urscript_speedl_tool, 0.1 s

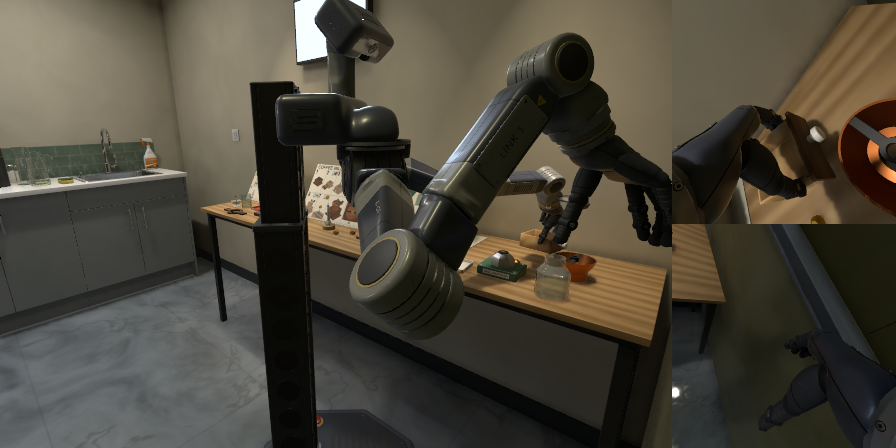R 363 155 472, 0 100 0, 100 0 0, 96, tips 15 -12 123, 21 106 124, 4 106 125, -13 107 122, -28 104 102. L 701 383 1154, -12 98 17, -83 0 -56, 83, tips 15 2 125, 24 -96 125, 6 -96 126, -10 -41 58, -21 -40 53. Base. Camera 473, -1 27 96, 100 3 0

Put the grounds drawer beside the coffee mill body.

speedl(in_tool([0.000, 0.000, 0.000, 0.00, 0.00, 0.00]), a=5) # right
rq_move(0) # right
set_thumb([0.000, 0.000, 0.000]) # right
set_index([0.000, 0.000, 0.000]) # right
set_middle([0.000, 0.000, 0.000]) # right
set_ring([0.000, 0.000, 0.000]) # right
set_little([0.000, 0.000, 0.000]) # right
speedl(in_tool([0.000, 0.000, 0.000, 0.00, 0.00, 0.00]), a=5) # left
rq_move(73) # left
set_thumb([0.000, 0.000, 0.000]) # left
set_index([0.000, 0.000, 0.000]) # left
set_middle([0.000, 0.000, 0.000]) # left
set_ring([0.000, 0.000, 0.000]) # left
set_little([-0.002, -0.004, -0.012]) # left
set_base([0.000, 0.000, 0.00])
